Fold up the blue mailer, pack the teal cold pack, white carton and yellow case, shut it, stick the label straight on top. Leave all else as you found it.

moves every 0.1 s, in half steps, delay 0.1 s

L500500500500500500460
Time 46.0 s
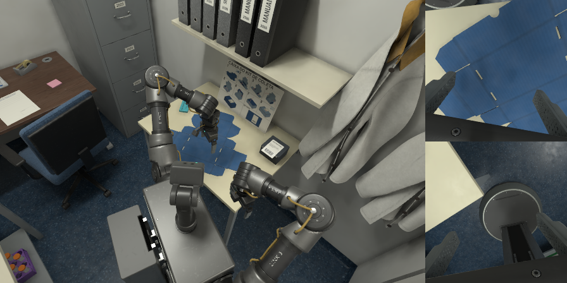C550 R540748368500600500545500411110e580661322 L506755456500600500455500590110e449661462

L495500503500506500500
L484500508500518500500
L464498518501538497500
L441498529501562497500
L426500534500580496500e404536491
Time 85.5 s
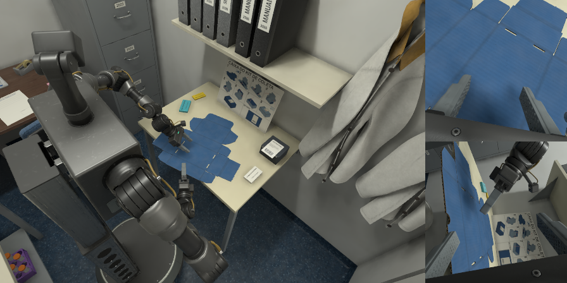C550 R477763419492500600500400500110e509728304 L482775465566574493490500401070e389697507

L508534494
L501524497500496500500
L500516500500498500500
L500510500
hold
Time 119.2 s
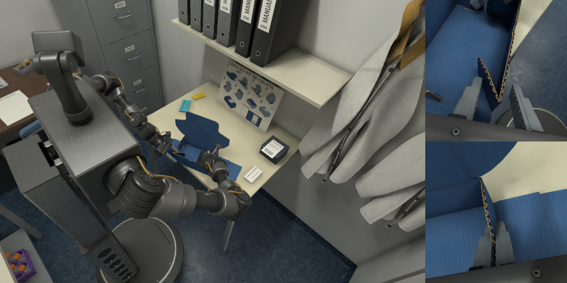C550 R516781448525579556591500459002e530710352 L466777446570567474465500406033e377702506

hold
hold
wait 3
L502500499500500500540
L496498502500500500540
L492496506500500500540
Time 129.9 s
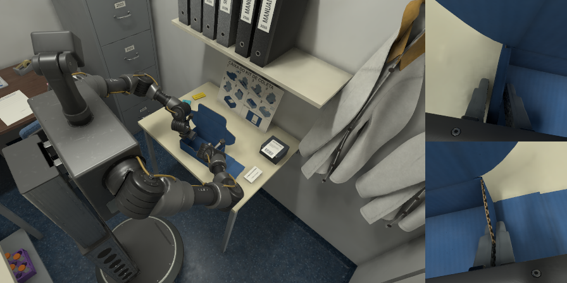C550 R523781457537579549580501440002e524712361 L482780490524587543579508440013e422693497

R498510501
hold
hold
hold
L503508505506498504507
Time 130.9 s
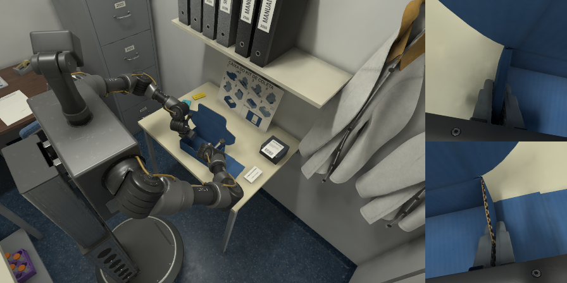C550 R523781457537579549580500439002e524712361 L482780490526587542579506439011e420693497

L504534503504498505507
L504536503
L504534503506496504507
L504532503507496501500
hold
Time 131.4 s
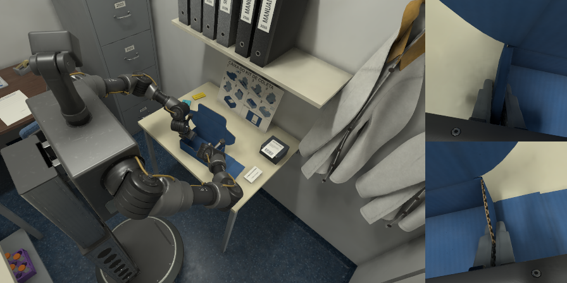C550 R523781457537579549580500439002e524712361 L482781490524588541579507439012e421693497

hold
L506514504509496500513
L506500504509498500533
L511486499514498502500
L511482495516500505513
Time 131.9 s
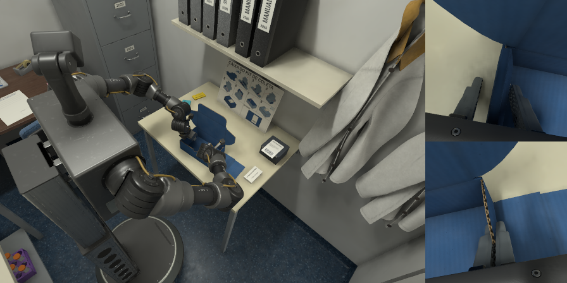C550 R523781457537579549580500439002e524713361 L483781490523588541579508439045e421693497

R500510500 L510484493513500509500
R500510500 L506490495511500508500
L505496497
hold
hold
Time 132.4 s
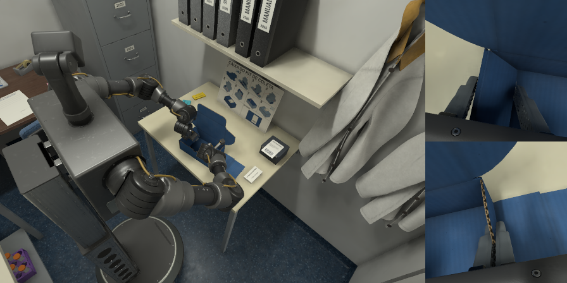C550 R523781457537579549580500440002e524712361 L484777488519585549578517439052e428693491

hold
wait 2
L501504502
R502510499 L503504501
hold
hold
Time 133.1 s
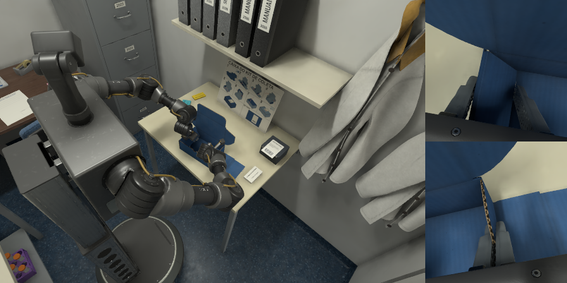C550 R523781457536579549580500440002e524712361 L484778488519585549578517440052e429693491

hold
L494502501496498495497
L485504501490496489500
L484506503488498486500
L487506506489500487497
L494508505494500492500
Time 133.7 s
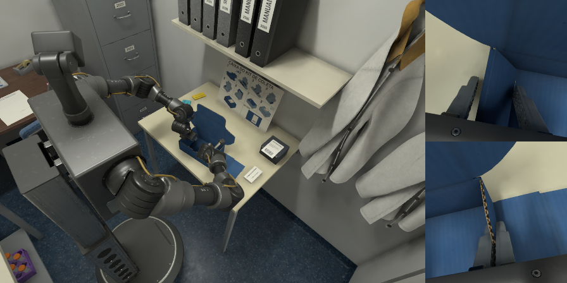C550 R523781457536579550580500441002e524712361 L483778488524586545580509440050e423694495

L497508504498500496497
hold
L501504502500500500497
hold
L501502502500500500497
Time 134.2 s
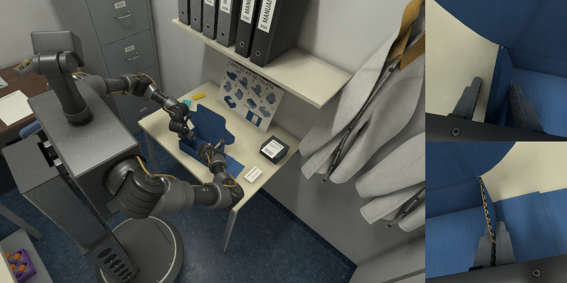C550 R523781457536579550580500441002e524712361 L482779488527586543580505440041e419694497

hold
L501500502501500502497
hold
L501502502500500500497
L501502502
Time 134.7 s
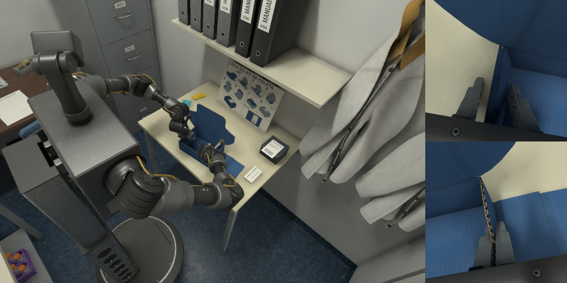C550 R523781457536579550580500441002e524712361 L482779488527586543580505440033e419694497

L501502502500500500497
hold
L501502502500500500497
hold
L501500502498500501497
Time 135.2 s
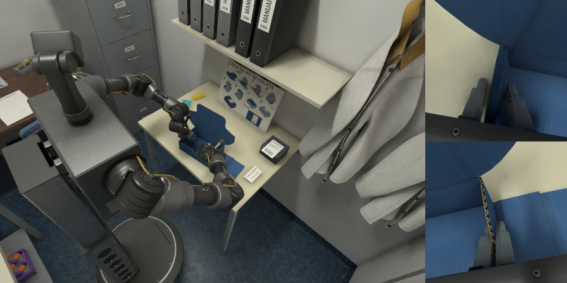C550 R523781457536579550580500441002e524712361 L482779488527586543580505440027e419694497

hold
L501502502501500502497
hold
L500502500500500500497
hold
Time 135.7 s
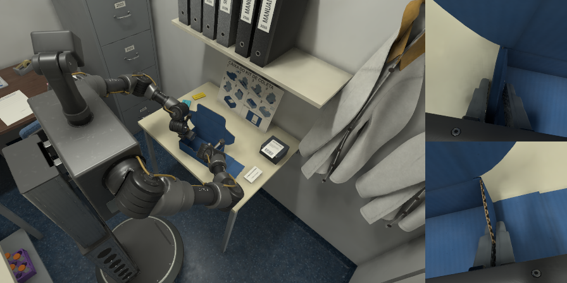C550 R523781457536579549580500440002e524712361 L482779489526586543580505440019e419694497

L501500502500500500497
hold
L501502502500500500495
L500502500501500502500
L500504500
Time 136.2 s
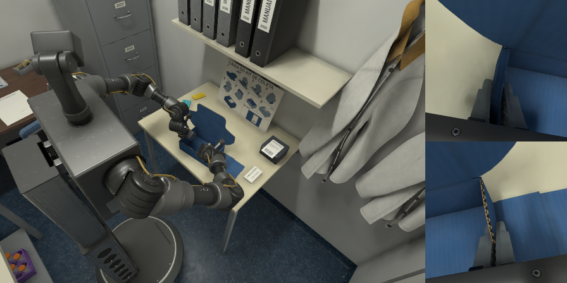C550 R523781457536579550580500440002e524712361 L482779489527586542580504440014e419694498

L500504500
hold
hold
hold
hold
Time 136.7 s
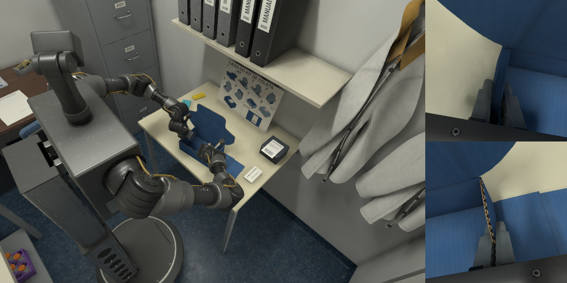C550 R523781457536579550580500441003e524712361 L481779489527586542580505440013e419694498

hold
hold
L502506504502498504500
L503508505
L504514507
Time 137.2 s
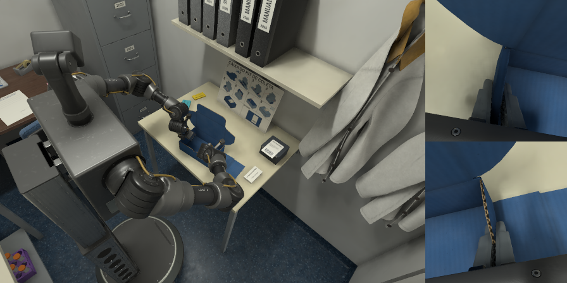C550 R523781457536579549580500441003e524712361 L481780489526586543580506440013e420694497

L504518507502500504500
L503524505
L503528505
L503534505
L504536505504500498500
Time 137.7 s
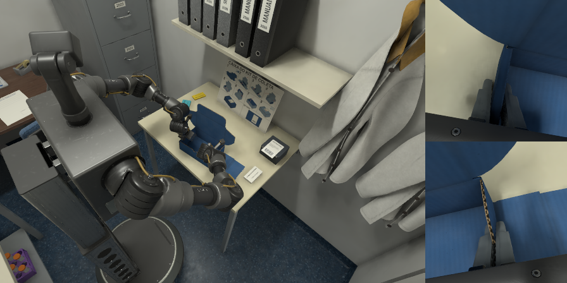C550 R523781456536579549580500440003e524712361 L481781489524587543580507440013e420694496

L505538506
L505538506
L504538509
hold
hold
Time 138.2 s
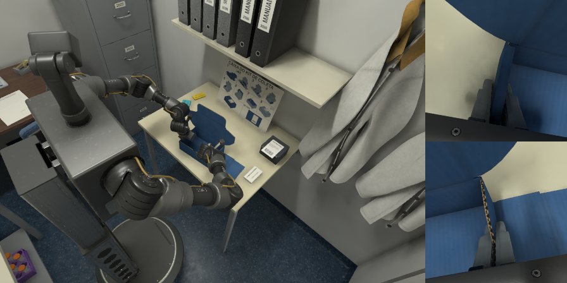C550 R523781456537579549580500440002e524712361 L481782488523589540580506440013e420695496

hold
hold
hold
L507532510
hold
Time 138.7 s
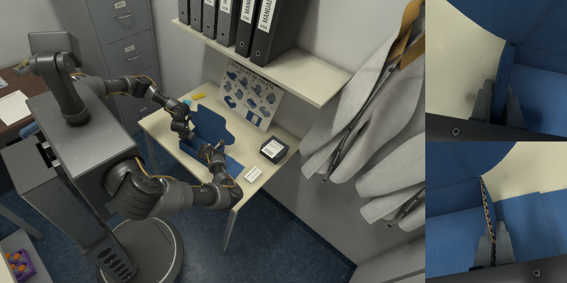C550 R523781456537579549580500440002e524712361 L481782488522589539580506440013e420695496

hold
L508520507
L508518507
hold
R504504505500500500500 L504504505498500501500
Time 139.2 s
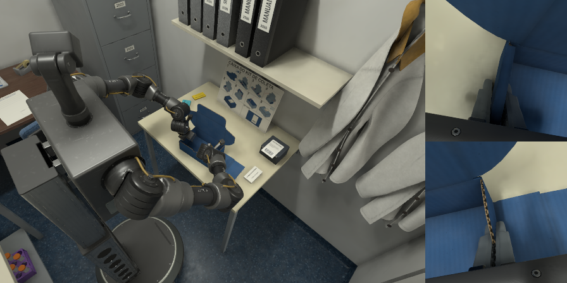C550 R523781456537579549580500440002e524713361 L481782488522589539580506440013e420695496

hold
L504504505
hold
hold
R500508500500500500540 L503500501510502488496
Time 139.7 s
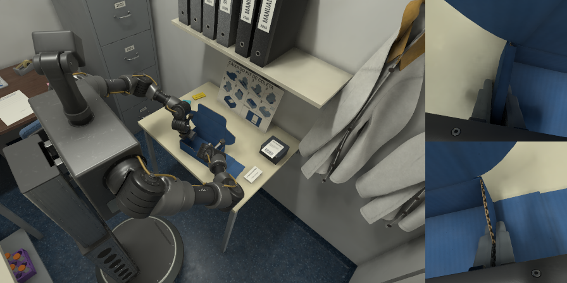C550 R523781457537579549580500440002e524712361 L481782489521591537580505440012e420694497

R501510497500498500500 L505496502514502478500
R496498491 L502498499511502481500
R490480480 L501504497
R481446467
R473416455500500500500e507510461 L499508498505502497497
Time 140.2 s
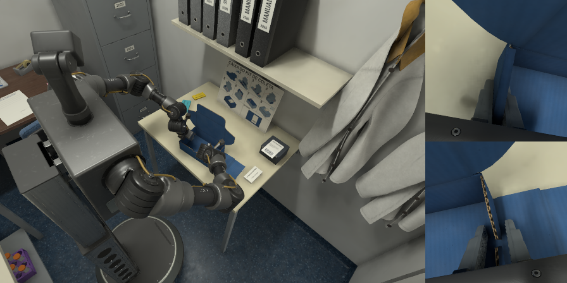C550 R522780455536579549580500441034e525713359 L482781489530587540580500440010e416694499

R480406445e496522460 L494508496
R499414443500500500460e485530461 L487510495505500496500
R536444438503500505460 L479512494502498495500
R572478438506500513460 L478512495500498491500
R593510439513500531472 L483512497499500489500
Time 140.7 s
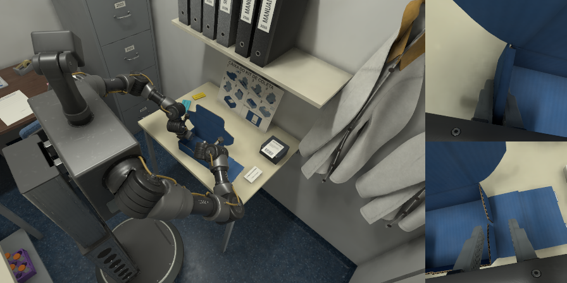C550 R520760441535579550581502441028e525717347 L480781488531587540580499440009e415695500

R595530444521496548500 L490510498500500491500
R595540449528496557500
R592542452532494560500
R580546459530496557500
R562550467525498546500
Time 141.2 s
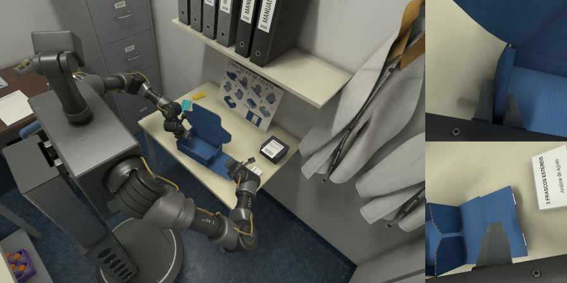C550 R545768426498574567571548449000e532711319 L478781487534587537581494441009e411695502

R534558483517498530500
R510560497
R488550512502500504500
R476538519
R466522526
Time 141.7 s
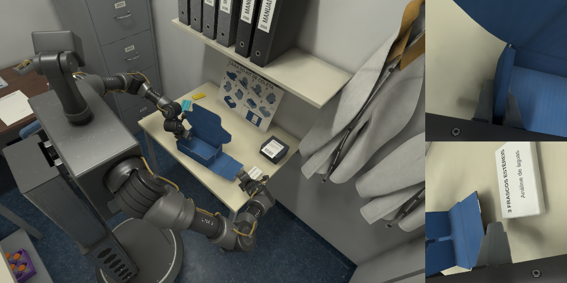C550 R551781423484565574561566455000e530714323 L478781487533587537581494441009e411695502

R462508527 L498510501
R464504527
R475500521
R478490520 L504510500506502495500
R478476520 L507510496507502496500
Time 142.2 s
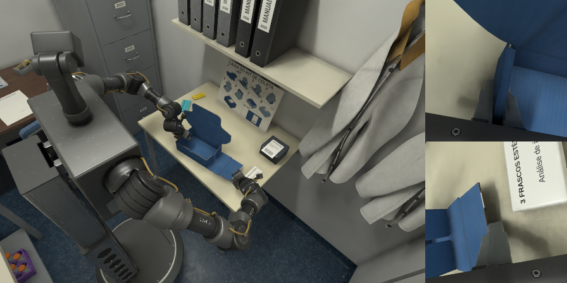C550 R545783427485566574561565454000e527717325 L477781488532587538581495441009e411695502

R479468517 L509510496507502496500
R486466513e510490493 L507508496508502498500
R485456514502500504500 L507508496510502497500
R480442519504500505500 L507508496509502496500
R466424530504500505500
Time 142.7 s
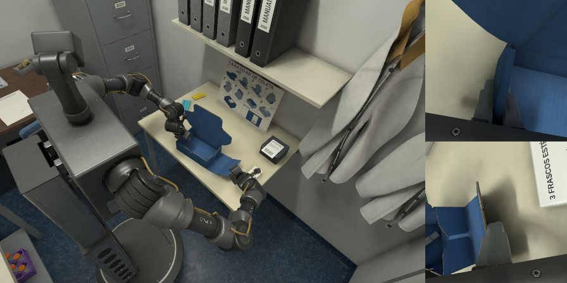C550 R541775431484566574560566455000e529716324 L477781488529587540581501441009e413695500

R451418540504500503500
R438424551 L507508496507500496500
R431440554500500500520
R438466551495500494500
R452490539489500487500 L503508501
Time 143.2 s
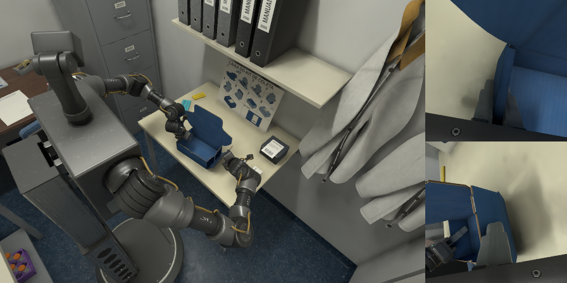C550 R526756442483564575559567456000e529715330 L478781487529587540580501440009e414696499

R473502522
hold
R502502499499500498500
hold
R501500502500498500500
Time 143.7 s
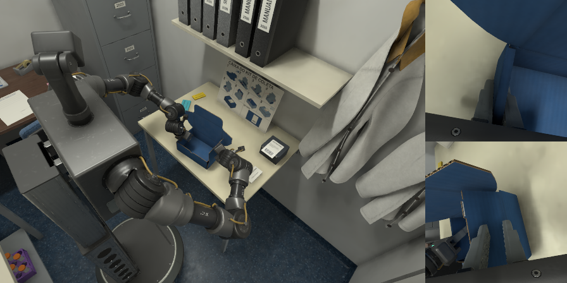C550 R521756445487568572563562453020e529716334 L478781487529587540580501440009e414696499

hold
hold
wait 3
R503502501
hold
hold
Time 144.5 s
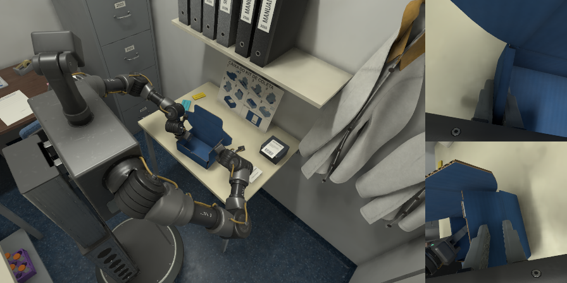C550 R521756445487568572563562453020e529716334 L478781487529587540580501440009e414696499

hold
R491502513495502494540
R481504525489502487540
R474514533488502484540
R477528531488500484540
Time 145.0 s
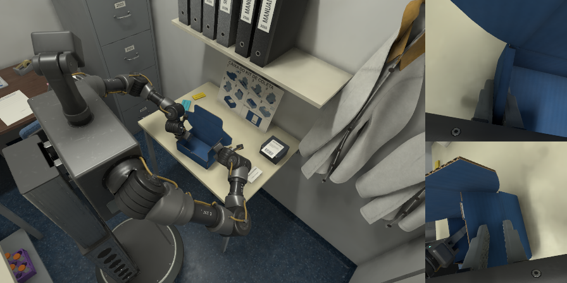C550 R519756447490571570565558451028e529716338 L478781487529587540580501440009e414696499

R486540525487500482540
R493546521486500480528
R498546514484502477500
R500540513484502472505
R503538510482502469500e487496542
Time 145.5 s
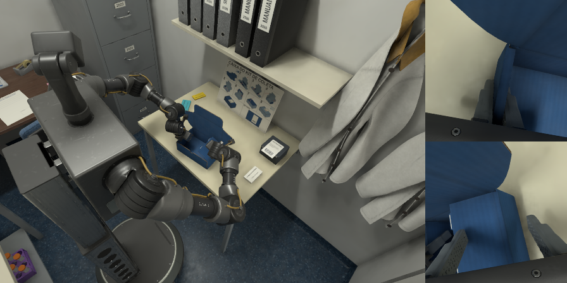C550 R516765453503579561573540445085e525717348 L478781487529587540580501440009e414696499

R508538507480502468489e489492546
R513538505480502468500
R514538502479502470488
R516534501481500474500
R517526498483500479460
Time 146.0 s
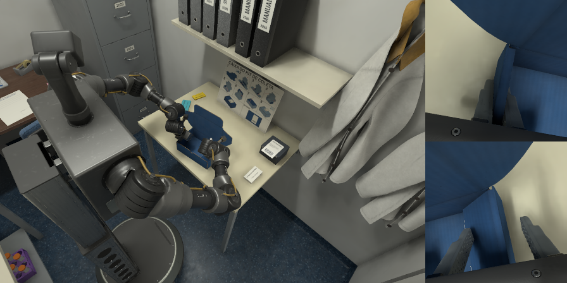C550 R518774455526584547580509440062e521716359 L478781487529587540580501440009e414696499

R513516498488500486460
R509510500496502491463
R509508500497502495500 L499508503
R513510498498502496500 L495508504507500496500
R513512498497502495500
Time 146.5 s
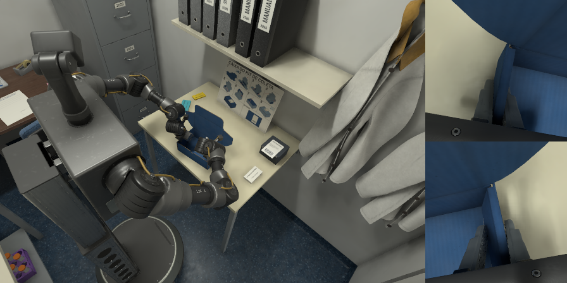C550 R519777455534584541580497440024e520715363 L479781487529587540580500441009e415696499

R511516499496504491500 L497508504
R509520500493504490500
R509524500
hold
hold
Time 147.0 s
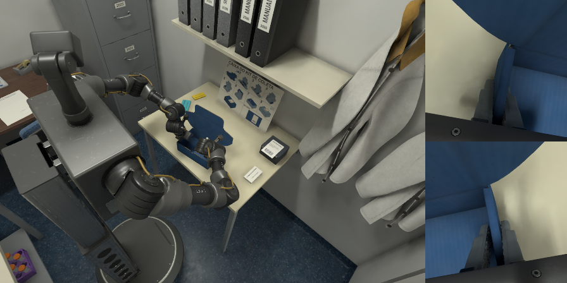C550 R520777455535584541580495441016e520715363 L478781487528588539581500441009e415696499

hold
R507512501496502495500
R507504501495500494500
R509502500493500490500
R508502498491502491500
hold
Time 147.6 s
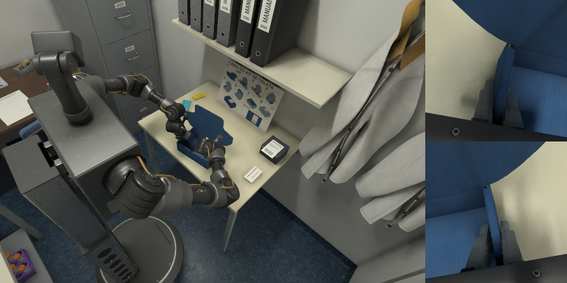C550 R520777455537583541581493441015e520715364 L478781487528588539581500441009e415696499

R504502500496502495500
hold
hold
R505502502495500494500
R505504502492500493500
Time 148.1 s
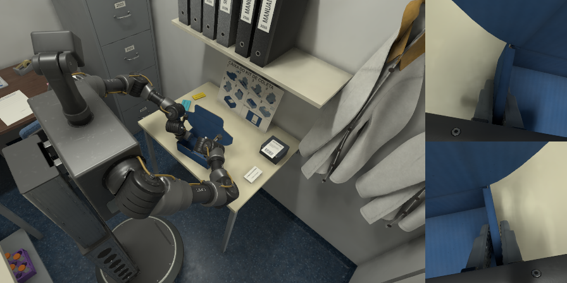C550 R520777455539583539580490441014e520715364 L478781487528587540581500441009e415696499

R506510504
R506516504497502499500
R506522504501502502500
R506528504
R508526503500502500500
